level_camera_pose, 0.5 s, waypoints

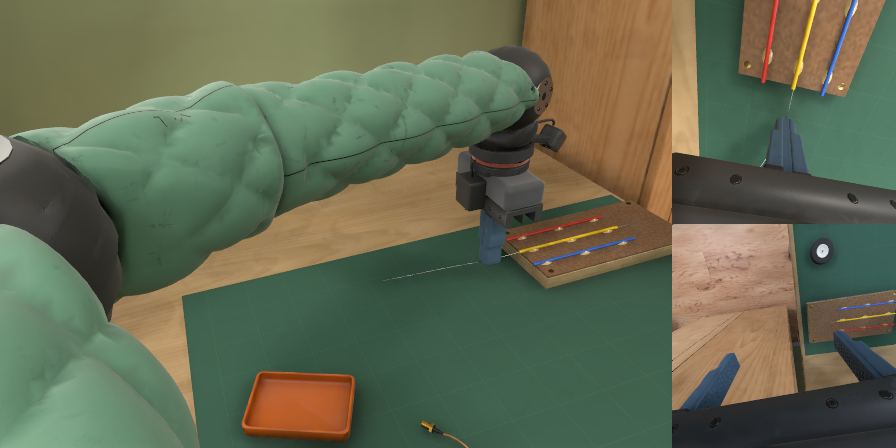R 493 185 609, 0 100 0, -92 0 -38, 110. L 168 389 554, 0 100 0, 30 0 -95, 0. Camera 1202, -3 52 86, 100 6 0
R623546402500600500408500462110 L542597388500600500530500405000

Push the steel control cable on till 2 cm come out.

L543597389500600500530500405016
